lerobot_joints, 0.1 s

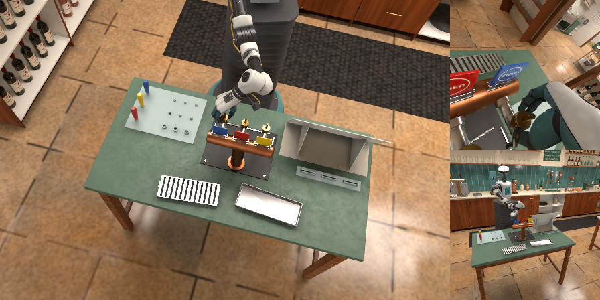R joints 51 -9 54 -43 -97 75, 619 -251 229, 0 0 -100, 22 -97 0, 26, tips 15 26 124, 24 67 125, 6 67 125, -10 43 56, -22 41 51. Torso joints 437. Base. Camera 1432 -407 1552, -45 10 -89, 10 99 6
{"j1.pos": 51.4, "j2.pos": -8.7, "j3.pos": 53.7, "j4.pos": -42.8, "j5.pos": -97.4, "j6.pos": 74.8, "grip.pos": 27, "thumb_x.pos": 15.0, "thumb_y.pos": 25.7, "thumb_z.pos": 124.3, "index_x.pos": 24.2, "index_y.pos": 66.9, "index_z.pos": 124.9, "middle_x.pos": 6.3, "middle_y.pos": 66.7, "middle_z.pos": 124.9, "ring_x.pos": -9.7, "ring_y.pos": 42.5, "ring_z.pos": 56.3, "little_x.pos": -22.0, "little_y.pos": 41.4, "little_z.pos": 50.9, "t1.pos": 437.3, "forward.pos": 0.0, "left.pos": 0.0, "turn_left.pos": 0.0}

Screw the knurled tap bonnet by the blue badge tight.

{"j1.pos": 45.3, "j2.pos": -7.8, "j3.pos": 66.3, "j4.pos": -37.8, "j5.pos": -91.1, "j6.pos": 54.4, "grip.pos": 33, "thumb_x.pos": 15.0, "thumb_y.pos": 23.6, "thumb_z.pos": 124.3, "index_x.pos": 24.2, "index_y.pos": 70.9, "index_z.pos": 124.8, "middle_x.pos": 6.3, "middle_y.pos": 70.7, "middle_z.pos": 124.9, "ring_x.pos": -9.8, "ring_y.pos": 41.2, "ring_z.pos": 56.2, "little_x.pos": -21.7, "little_y.pos": 41.4, "little_z.pos": 50.9, "t1.pos": 437.3, "forward.pos": 0.1, "left.pos": 0.0, "turn_left.pos": 0.0}
